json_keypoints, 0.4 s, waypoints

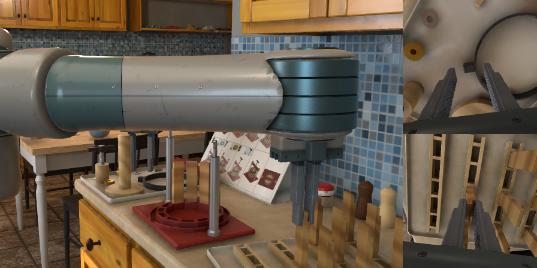R 597 -315 122, 0 0 -100, 97 -26 0, 13. L 597 433 53, 0 0 -100, 70 -71 0, 46. Base. Camera -26 -955 443, 51 84 -18, 85 -52 1
{"right": {"points": [596.4, -315.2, 242.1, 580.6, -311.1, 122.0, 612.5, -319.6, 122.1]}, "left": {"points": [597.0, 433.0, 173.1, 620.6, 409.6, 53.2, 573.9, 456.6, 53.1]}, "base": [0.0, 0.0, 0.000]}

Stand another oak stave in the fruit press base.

{"right": {"points": [567.3, -270.1, 314.9, 556.9, -270.9, 194.9, 577.7, -268.7, 194.9]}, "left": {"points": [596.4, 432.9, 173.8, 620.0, 409.5, 53.8, 573.4, 456.5, 53.8]}, "base": [0.1, 0.0, 0.000]}
